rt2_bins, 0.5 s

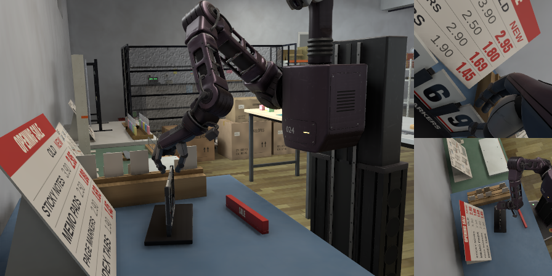R 462 -78 123, -7 -30 -95, 89 -46 8, 21, tips 12 22 104, 20 56 105, 5 57 105, -8 33 54, -18 33 47. Base. Camera 827 753 355, -48 -86 -17, -87 50 -3

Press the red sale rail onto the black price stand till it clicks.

0 76 169 144 158 122 160 162 128 128 128 128 128 128 128 128 128 128 128 130 128 128 130 128 128 128
